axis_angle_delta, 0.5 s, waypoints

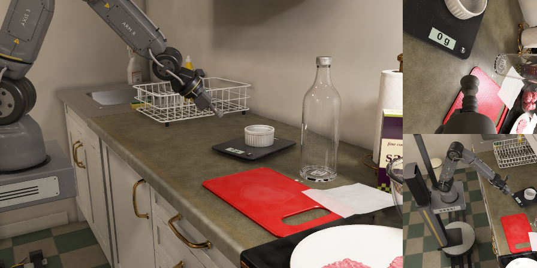R 565 -166 1046, 65 -21 -73, 62 -42 66, 40. Base. Camera 43 -1072 1289, 44 86 -27, 89 -46 -3

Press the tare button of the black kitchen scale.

done
